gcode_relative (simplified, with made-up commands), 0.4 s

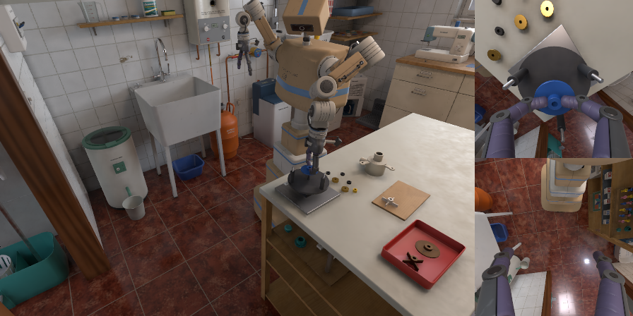R 336 -84 335, 0 0 -100, 0 100 0, 126, tips 0 -74 146, 0 74 147. L 365 566 115, 6 -2 -100, 40 91 0, 16, tips 0 18 129, 0 -15 130. Base. Camera 898 1207 702, -30 -78 -55, -92 39 -5

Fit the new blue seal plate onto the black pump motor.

T2 G91 G1 X0.7 Y0.0 Z-10.1 A0.0 B0.0 C0.0 S1.1
